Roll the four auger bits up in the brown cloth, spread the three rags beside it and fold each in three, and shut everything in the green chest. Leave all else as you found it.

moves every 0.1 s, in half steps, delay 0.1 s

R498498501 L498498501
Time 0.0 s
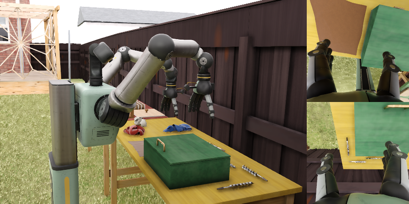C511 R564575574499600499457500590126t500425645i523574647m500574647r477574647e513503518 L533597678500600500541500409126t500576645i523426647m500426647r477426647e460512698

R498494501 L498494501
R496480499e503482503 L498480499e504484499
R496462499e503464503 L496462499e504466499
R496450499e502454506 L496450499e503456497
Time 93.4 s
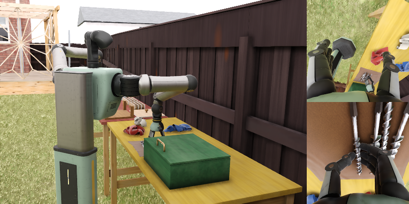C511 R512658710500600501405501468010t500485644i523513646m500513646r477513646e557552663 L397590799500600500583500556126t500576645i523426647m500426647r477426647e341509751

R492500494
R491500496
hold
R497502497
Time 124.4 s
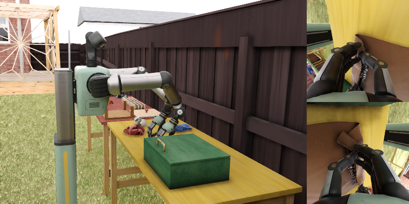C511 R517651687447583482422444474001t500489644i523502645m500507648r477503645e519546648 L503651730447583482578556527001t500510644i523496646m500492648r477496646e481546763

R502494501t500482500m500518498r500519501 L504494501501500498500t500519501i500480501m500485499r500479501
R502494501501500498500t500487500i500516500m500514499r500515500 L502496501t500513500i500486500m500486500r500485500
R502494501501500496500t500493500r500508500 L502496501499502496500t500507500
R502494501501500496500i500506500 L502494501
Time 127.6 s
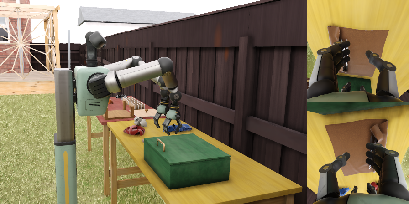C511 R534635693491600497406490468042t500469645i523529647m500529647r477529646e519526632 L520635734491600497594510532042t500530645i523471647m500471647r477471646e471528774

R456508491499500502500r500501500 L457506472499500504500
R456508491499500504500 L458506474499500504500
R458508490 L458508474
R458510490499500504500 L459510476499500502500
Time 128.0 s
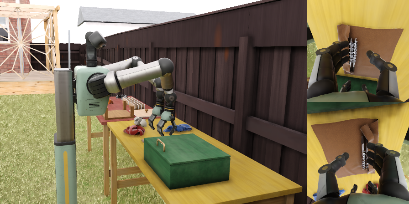C511 R525637691489599496406488468044t500468645i523530647m500530647r477530646e520527630 L511637728488599496594512532044t500531645i523470647m500470647r477470646e471529776

R456512491 L460512475499500504500e502504499
R456518489 L460516475
R458520488 L461518477
R460522488 L463522477
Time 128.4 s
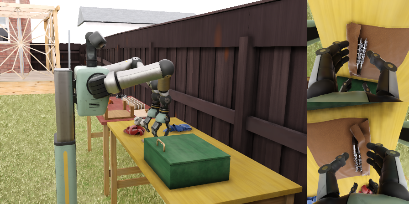C511 R516641689488599496406487468044t500468645i523530647m500530647r477530646e521530628 L503640723487599496594514532044t500531645i523470647m500470647r477470646e471531776

R460524488 L463524479
R459526486e503514503 L464526480
R462524487 L464524480
R475514492 L478514487
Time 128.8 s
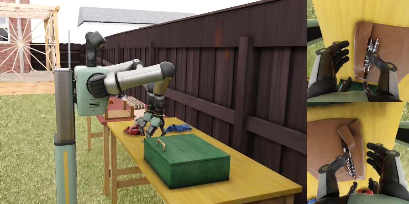C511 R507646687488599496406487468044t500468645i523530647m500530647r477530646e522533628 L495646718486599496594514532044t500531645i523470647m500470647r477470646e472535776

hold
hold
L498498501
R500500500 Lt500502500i500498500m500499500r500498500
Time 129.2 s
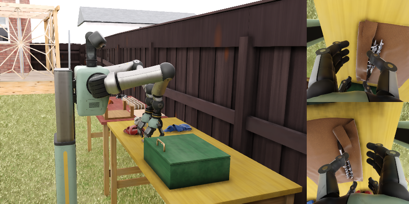C511 R506647686488599496406487468044t500468645i523530647m500530647r477530646e522533628 L494647718486599496594514532044t500531645i523470647m500470647r477470646e473535776

R502502501499500502500t500501500r500499500 L502502501498500501500t500505500i500495500m500495500r500495500
R507504502499500504500 L509504504499500502500t500506500i500495500r500495500
R511504503499500504500 L512506505499500504500i500496500r500496500
R511506503499500504500 L511504503499500504500
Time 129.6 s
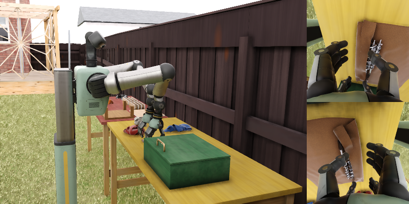C511 R508648687485599495406484468043t500469645i523530647m500530647r477530646e522534629 L496648719485599495594516531053t500536645i523466647m500466647r477466646e473536775

R509506504497500505500 L511504503497500505500t500501500
R509506504497498505500 L509504504m500499500
R510504506499500504500 L512506505499500502500
R510504506499500504500 L512506505499500504500
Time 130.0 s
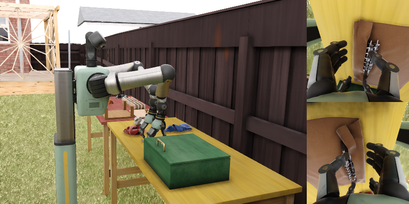C511 R511649688481598493407480468043t500469645i523530647m500530647r477529646e522536631 L499649720482598494593519531054t500537645i523465647m500465647r477465646e474538775

R509506504499500504500 L509504504499500504500
R509506502499500504500 L509504504499500504500
R509506504499500504500 L511504503499500504500
R509506504499500504500 L512506505497500505500
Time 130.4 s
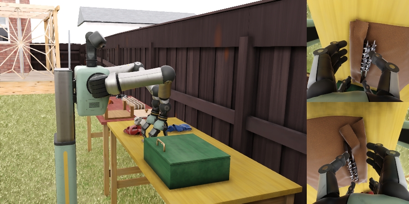C511 R513651689478597493408476469043t500469645i523530647m500530647r477529646e522538632 L502650721478597493592523531055t500537645i523465647m500465647r477465646e475539773

R509506504499500504500 L512506505
R509506504497500505500 L512506505499500502500
R509506504 L509504504499500504500
R507506502499500502500 L509504504499500504500
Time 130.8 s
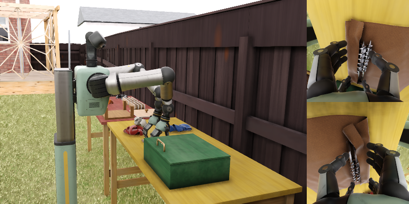C511 R515653690474596491409473469043t500469645i523530647m500530647r477529646e522539635 L504652722475596491591527531055t500537645i523465647m500465647r477465646e476541771

R502508501 L505508503
R500510500 L500512500
R498510499 L498512499
R498510499 L498510501
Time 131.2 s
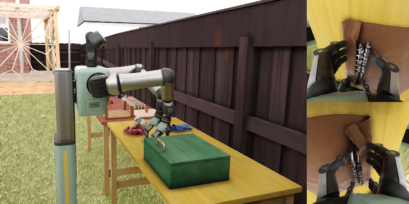C511 R516655690474596491409472469043t500469645i523530647m500530647r477529646e522541636 L505654722474596491591528530055t500537645i523465647m500465647r477465646e477542770

L498506501
L498502499
hold
hold
hold
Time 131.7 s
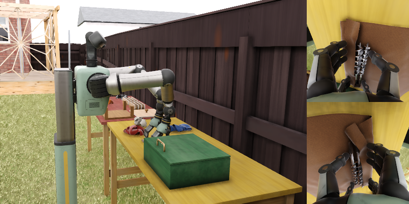C511 R516656690474596491409472469043t500469645i523530647m500530647r477529646e522542636 L505655722474596491591527530055t500537645i523465647m500465647r477465646e477543770

R498500499
L498500501
R498500499
R498500499 L498500499
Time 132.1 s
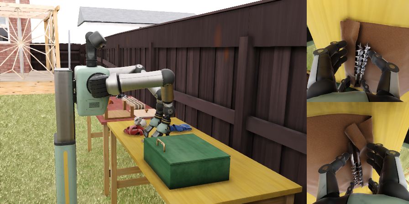C511 R516656690474596491409472469043t500469645i523530647m500530647r477529646e522542636 L505655722474596491591527530055t500537645i523465647m500465647r477465646e477543770

R498502499 L498500499
hold
R498500501 L498500499
R498500501 L496502499
